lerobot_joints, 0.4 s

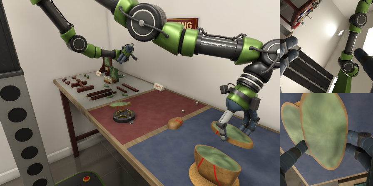R joints 54 50 31 -24 -113 -42, 396 -716 151, 1 3 -100, 96 -27 0, 58, tips 0 -38 145, 12 38 147, -12 36 146. L joints 0 23 53 116 -107 131, 478 18 283, -65 -76 0, 50 -43 76, 91, tips 0 55 145, 12 -54 146, -12 -54 146. Torso joints 789. Base. Camera -94 -930 480, 53 76 -38, 81 -59 -4
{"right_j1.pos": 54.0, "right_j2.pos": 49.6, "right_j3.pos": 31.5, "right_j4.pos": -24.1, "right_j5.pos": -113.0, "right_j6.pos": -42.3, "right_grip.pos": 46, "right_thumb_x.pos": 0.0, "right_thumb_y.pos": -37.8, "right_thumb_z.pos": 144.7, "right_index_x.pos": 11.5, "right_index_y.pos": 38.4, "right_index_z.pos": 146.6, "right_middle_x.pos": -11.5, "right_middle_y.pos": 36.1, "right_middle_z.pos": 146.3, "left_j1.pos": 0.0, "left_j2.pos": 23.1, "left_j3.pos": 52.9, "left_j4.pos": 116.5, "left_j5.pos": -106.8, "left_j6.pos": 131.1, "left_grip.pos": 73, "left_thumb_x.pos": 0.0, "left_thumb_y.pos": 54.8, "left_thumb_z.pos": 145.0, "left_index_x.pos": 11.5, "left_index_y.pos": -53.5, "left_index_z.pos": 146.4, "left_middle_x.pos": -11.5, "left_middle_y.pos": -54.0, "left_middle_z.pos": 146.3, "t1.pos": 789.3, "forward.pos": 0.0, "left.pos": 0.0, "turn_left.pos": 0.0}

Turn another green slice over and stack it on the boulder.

{"right_j1.pos": 54.5, "right_j2.pos": 38.4, "right_j3.pos": 53.0, "right_j4.pos": -25.7, "right_j5.pos": -114.8, "right_j6.pos": -45.6, "right_grip.pos": 34, "right_thumb_x.pos": 0.0, "right_thumb_y.pos": -13.8, "right_thumb_z.pos": 139.4, "right_index_x.pos": 11.5, "right_index_y.pos": 18.7, "right_index_z.pos": 142.7, "right_middle_x.pos": -11.5, "right_middle_y.pos": 18.0, "right_middle_z.pos": 142.5, "left_j1.pos": 0.0, "left_j2.pos": 23.0, "left_j3.pos": 53.0, "left_j4.pos": 116.5, "left_j5.pos": -106.8, "left_j6.pos": 131.1, "left_grip.pos": 73, "left_thumb_x.pos": 0.0, "left_thumb_y.pos": 55.1, "left_thumb_z.pos": 144.9, "left_index_x.pos": 11.5, "left_index_y.pos": -53.6, "left_index_z.pos": 146.3, "left_middle_x.pos": -11.5, "left_middle_y.pos": -54.2, "left_middle_z.pos": 146.1, "t1.pos": 789.4, "forward.pos": 0.0, "left.pos": -0.1, "turn_left.pos": 0.0}
